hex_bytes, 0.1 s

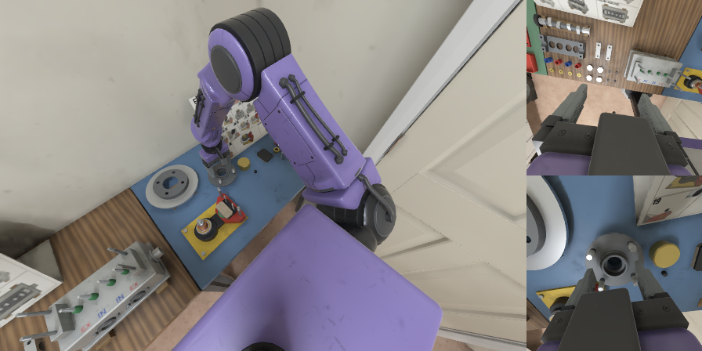R -175 577 422, 0 100 0, 70 0 71, 72. L -565 280 -121, 0 100 0, 70 0 72, 94. Base. Head -46 56. Camera 658, 0 83 56, 100 0 0

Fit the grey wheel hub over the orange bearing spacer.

8018028428008008003C2800800800800800800000800800800800800
